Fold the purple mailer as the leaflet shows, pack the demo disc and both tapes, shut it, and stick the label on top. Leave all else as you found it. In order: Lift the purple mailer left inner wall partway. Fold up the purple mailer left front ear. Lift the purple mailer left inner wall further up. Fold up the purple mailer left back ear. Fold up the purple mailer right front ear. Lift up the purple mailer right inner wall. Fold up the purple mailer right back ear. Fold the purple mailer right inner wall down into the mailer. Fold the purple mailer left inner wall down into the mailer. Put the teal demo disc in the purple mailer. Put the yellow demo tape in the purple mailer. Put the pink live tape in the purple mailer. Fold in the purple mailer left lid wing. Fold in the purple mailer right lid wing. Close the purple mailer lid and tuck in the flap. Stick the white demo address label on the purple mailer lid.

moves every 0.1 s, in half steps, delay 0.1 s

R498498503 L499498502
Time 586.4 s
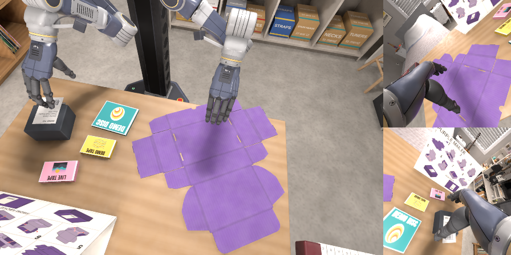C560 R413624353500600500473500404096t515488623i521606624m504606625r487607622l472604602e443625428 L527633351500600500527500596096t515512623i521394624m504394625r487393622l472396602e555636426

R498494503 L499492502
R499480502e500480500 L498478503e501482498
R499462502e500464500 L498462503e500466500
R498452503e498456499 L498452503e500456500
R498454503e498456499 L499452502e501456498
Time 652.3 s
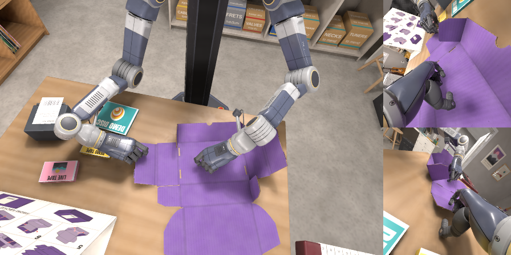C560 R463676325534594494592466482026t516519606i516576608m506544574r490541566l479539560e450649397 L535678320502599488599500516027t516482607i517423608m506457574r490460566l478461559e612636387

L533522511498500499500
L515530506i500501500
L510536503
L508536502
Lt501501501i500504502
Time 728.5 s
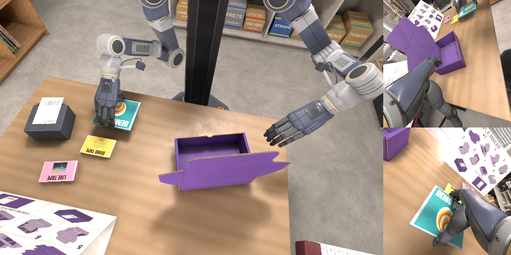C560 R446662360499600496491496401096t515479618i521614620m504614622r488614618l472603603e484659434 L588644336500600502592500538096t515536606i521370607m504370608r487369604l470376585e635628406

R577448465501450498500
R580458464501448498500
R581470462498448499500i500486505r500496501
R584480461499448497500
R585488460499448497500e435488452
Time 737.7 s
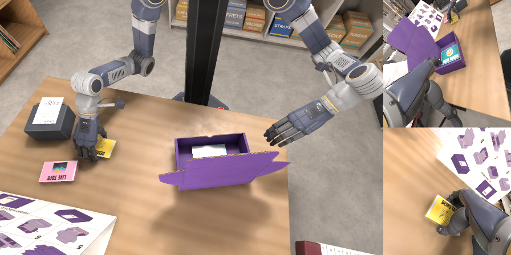C560 R429676331500600500483500401067t516504624i521587626m503586625r487585622l472587609e458658421 L588644336500600502592500538096t515536606i521370607m504370608r487369604l470376585e635628406

R501500503t500516500i500499500m501499500r500499500
Rt500524499i500494500m500497500r500498500
Rt500523498i500491499m500494499
Rt499522498i500489500m500492499l500499500
hold
hold
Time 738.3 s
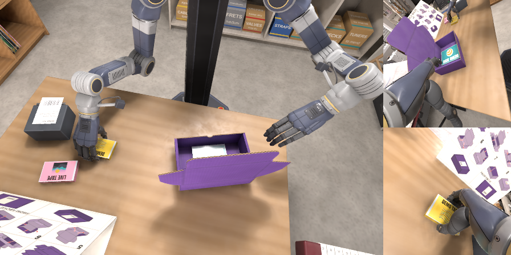C560 R429676331500600500483500401065t516508625i521588626m504587625r487587622l472584609e458658421 L588644336500600502592500538096t515536606i521370607m504370608r487369604l470376585e635628406

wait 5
R499500502
Rt498521498r501496500
hold
hold
R499474502
R499444502
R499416502e449482472
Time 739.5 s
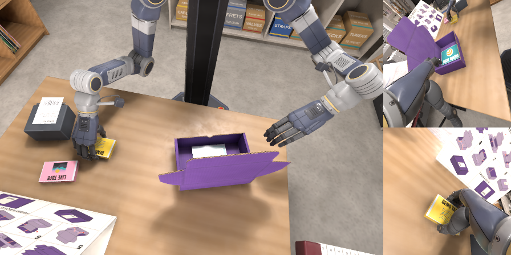C560 R429670331500600500483500401065t515508625i521587626m504587625r488587622l472584609e455657419 L588644336500600502592500538096t515536606i521370607m504370608r487369604l470376585e635628406

R500400500e437474465
R506398501500498500500
R519410500501490498500
R547444495501474498500
R574478493500458500500
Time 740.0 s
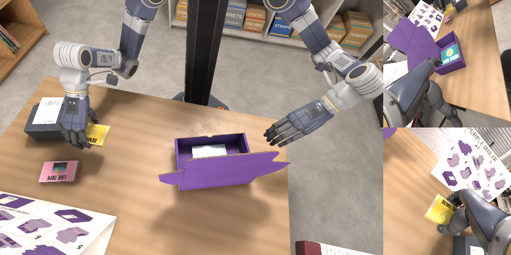C560 R434647330500600500493500400065t515508625i521587626m504587625r488587622l472584609e442650409 L588644336500600502592499538096t515536606i521370607m504370608r487369604l470376585e635628406

R593498493500450500500
R598502491500448500500
R600506492500446500500
R598506491499446497500e501494479
R599506490499446497500e497490475
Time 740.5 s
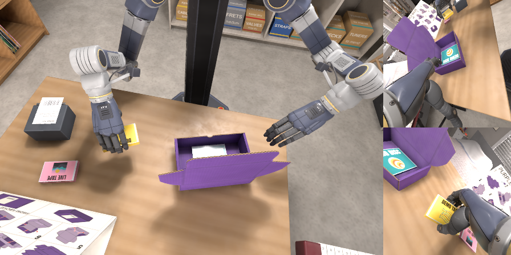C560 R461648328500600500541500409065t515508625i521587626m504587625r488587622l472584609e443650405 L588644336500600502592500538096t515536606i521370607m504370608r487369604l470376585e635628406

R599506490498446499500
R600504492500446500500
R598504491500446500500
R598506491499446497500
R598506491499446497500
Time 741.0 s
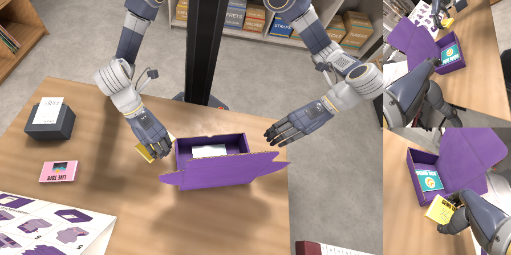C560 R488650325500600501581501442065t515508625i521587626m504587625r488587622l472584609e445645394 L588644336500600502592499538096t515536606i521370607m504370608r487369604l470376585e635628406

R598504491498448499500
R598504491498448499500
R599506490498446499500
R599506490500446500500
R598504491501448498500
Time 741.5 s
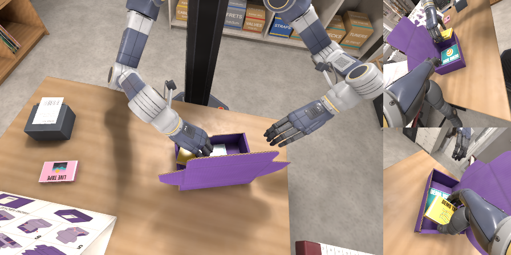C560 R516652322499600501599501489065t515508625i521587626m504587625r488587622l472584609e453636377 L588644336500600502592499538096t515536606i521370607m504370608r487369604l470376585e635628406

R590504493499452497500e548454443
R555502498498470499500
R516498500498490499500
hold
hold
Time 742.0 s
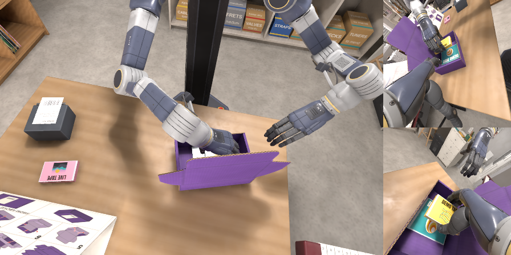C560 R529652321500600500599500513065t515508625i521587626m504587625r488587622l472584609e460630369 L588644336500600502592500538096t515536606i521370607m504370608r487369604l470376585e635628406

hold
hold
R500532493
R500564488
R501576491
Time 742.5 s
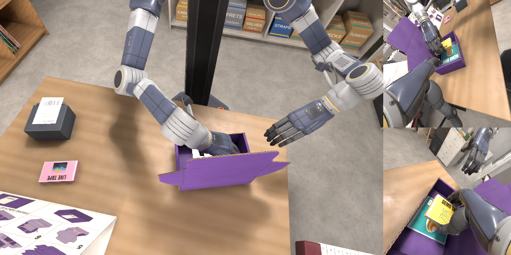C560 R529659319500600500599500513065t515508625i521587626m504587625r488587622l472584609e460632370 L588644336500600502592500538096t515536606i521370607m504370608r487369604l470376585e635628406

R499570497t499516499i500492500m500494500r500497500
R497554501t500505500i500497500m500498500r500499500
R499534502t500499500i500501500m500501500r500501500l500501500
R499516502t500498500i500502500m500502500r500502500l500503500
Rt500498500i500504500m500504500r500504500l501501500
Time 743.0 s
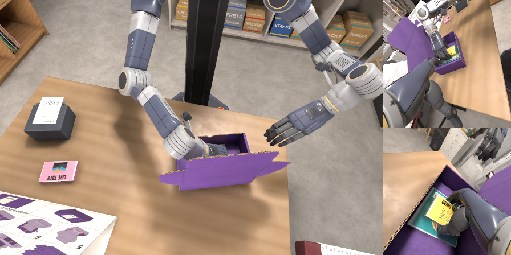C560 R529672318500600500599500513068t515505625i521589626m504588625r488588622l472586609e462636373 L588644336500600502592500538096t515536606i521370607m504370608r487369604l470376585e635628406

Rt500497500i500504500m500505500r500505500l500504500
Rt500493500i500506500m500508500r500507500l500508498
Ri500504500m500508500l500507498
Rm500507500l500506498
hold
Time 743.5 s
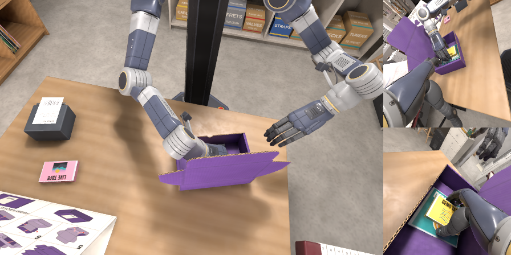C560 R529672318500600500599500513083t515498625i521595626m504597625r488596622l473594607e462636374 L588644336500600502592500538096t515536606i521370607m504370608r487369604l470376585e635628406

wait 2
Rm501500500
Rm501499500
Rm501498500
hold
Rm500498500
R499492502m500498500
R499454502
R497416501t500495500i500506500m499504500r500506500l500504498
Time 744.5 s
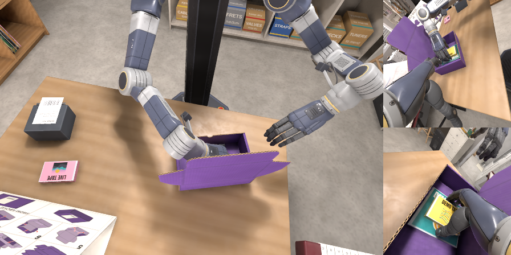C560 R529671318500600500599500513083t515498625i521595626m505596625r488596622l472597606e461635373 L588644336500600502592500538096t515536606i521370607m504370608r487369604l470376585e635628406

R481410500500506500500m499505500
R463426499500514500500e472482493
R435454496500524500500e456498511
R410480495500532500500
R396490494500538500500
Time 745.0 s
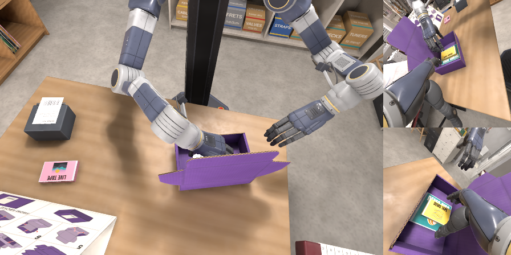C560 R519653317500600500600500499094t515492624i521601626m504601625r487602622l472601604e453633374 L588644336500600502592500538096t515536606i521370607m504370608r487369604l470376585e635628406

R394494495502540501500
R395496493502538501500
R396496494500538500500
R396496494500538500500
R396498494500538500500e468508534
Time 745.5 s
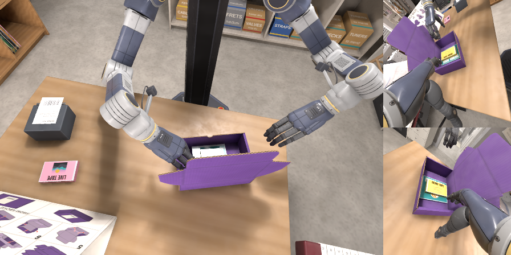C560 R490651315501600500593499463093t515492624i521601626m504601625r487602622l472601604e443639385 L588644336500600502592500538096t515536606i521370607m504370608r487369604l470376585e635628406

R395498493500538500500
R395500493502538501500
R396500494502538501500
R396500494499540502500
R396498494499540502500
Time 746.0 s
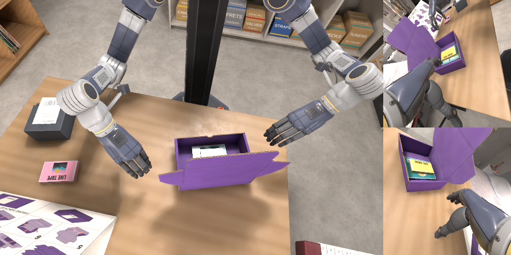C560 R461651313501600500573500432093t515492624i521601626m504601625r487602622l472601604e436640394 L588644336500600502592500538096t515536606i521370607m504370608r487369604l470376585e635628406

R396500494500538500500
R397504492500538500500e479492515
R399510493499538502500e479492515
R399516493499536502500
R401524494499536502500
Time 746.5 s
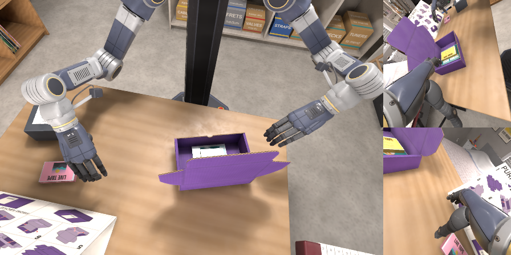C560 R433653310501600500544500410093t515492624i521601626m504601625r487602622l472601604e431639398 L588644336500600502592499538096t515536606i521370607m504370608r487369604l470376585e635628406

R404530494501536503500
R405534495500536500500
R408534494500536500500
R417530495499532502500
R450516498499520502500
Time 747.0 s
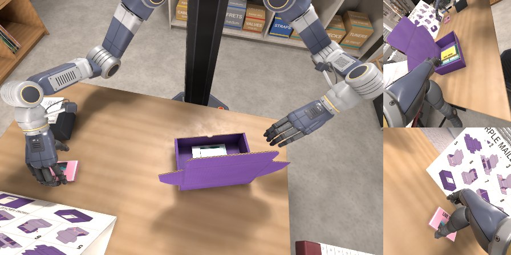C560 R407662308501600501511501401093t515492624i521601626m504601625r487602622l472601604e429638399 L588644336500600502592499538096t515536606i521370607m504370608r487369604l470376585e635628406

R483504501499506502500
hold
R503498502
hold
hold
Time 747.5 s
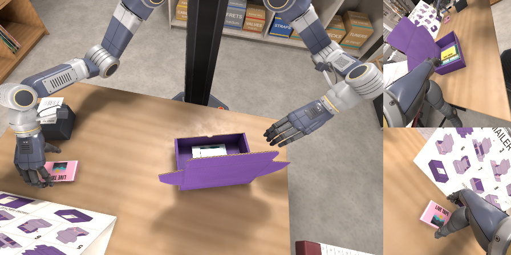C560 R402663308500600500506500400093t515492624i521601626m504601625r487602622l472601604e429638399 L588644336500600502592499538096t515536606i521370607m504370608r487369604l470376585e635628406

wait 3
R502498501
hold
R502496501
hold
hold
R502528501
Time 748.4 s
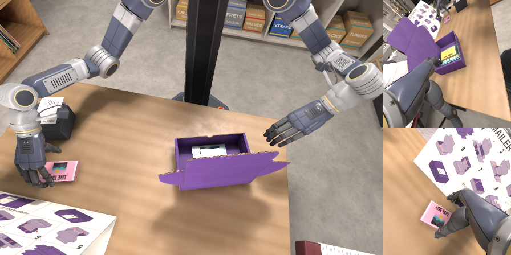C560 R403663308500600500506500400093t515492624i521601626m504601625r487602622l472601604e429638399 L588644336500600502592499538096t515536606i521370607m504370608r487369604l470376585e635628406

R500558500500498500500t500503500i500499500m500496500r500497500l500501499
R502560501t500511500i500491500m500488500r500489500l500496502
R502544501t500511500i500490500m500488500r500489500
R501524503t500510499i500491499m500488500r500489500l500497502
Rt500510499i500491499m500489500r500489500l500497501
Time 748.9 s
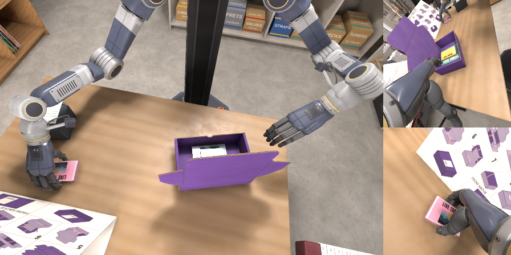C560 R403676308500600500507500400070t515504625i521590626m504588625r488590622l472597606e432641400 L587644336500600502592499538096t515536606i521370607m504370608r487369604l470376585e635628406

R501500503t500505500i500490500m500495500r500496500l501492503
Rt500505500i500501500m501500500r500500499l501489503
Rt500515500i500499501m500499500r500500499
Rt501524498i499494500m500496499r500497500
Rt500523498i499491500
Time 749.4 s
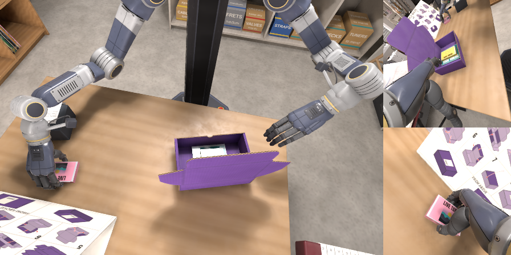C560 R403676308500600500507500400065t516508624i521588626m504588625r487587621l473586609e432641400 L588644336500600502592499538096t515536606i521370607m504370608r487369604l470376585e635628406

Rt500522498i500488499m500491499l500499500
Rt499522498l500498500
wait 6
R499500502
hold
hold
R503468502500498500500e487490499
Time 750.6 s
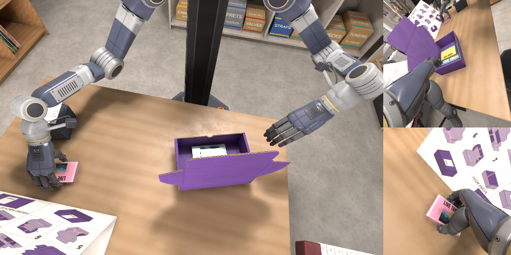C560 R403676308500600500507500400065t516508624i521587625m504587625r487587622l473584609e432641400 L588644336500600502592500538096t515536606i521370607m504370608r487369604l470376585e635628406

R512436503500496500500
R536426505500486500500
R567438509500476500500t498523497m501492499
R587446510500468500500
R596452511500464500500
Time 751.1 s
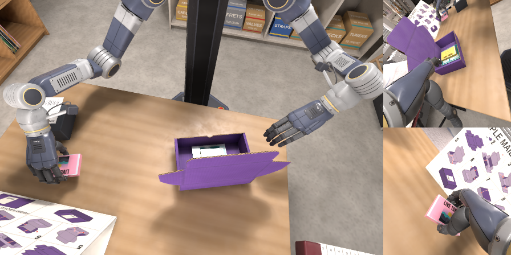C560 R416660309500600500523500403065t515507624i521587625m504587625r487587622l473584609e431640400 L588644336500600502592499538096t515536606i521370607m504370608r487369604l470376585e635628406

R601460511501462498500
R603466510501462498500
R605472511500462500500e508498486
R607480513500460500500e508498486
R607490513501460498500t501523498i499490500
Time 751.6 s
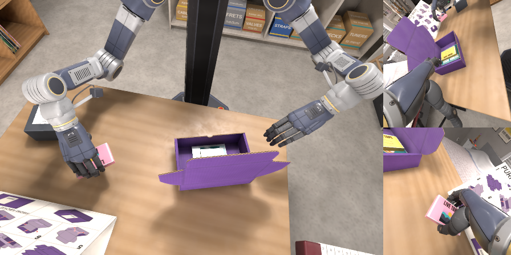C560 R444651312499600500556500417065t514507624i521587625m504587625r487587622l473584609e433640397 L588644336500600502592499538096t515536606i521370607m504370608r487369604l470376585e635628406

R607496513501460498500
R607498513501460498500
R607498513498460499500
R608498514498460499500
R608498514501460498500
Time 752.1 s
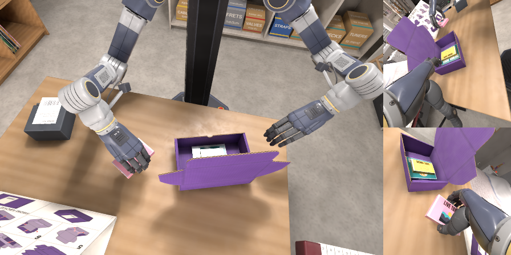C560 R473651315500600500583500444065t515507624i521587625m504587625r487587622l473584609e439640391 L588644336500600502592499538096t515536606i521370607m504370608r487369604l470376585e635628406

R608498511501460498500e520486463
R607500513500460500500
R607500513500460500500
R607500513498460499500
R607502513499460497500
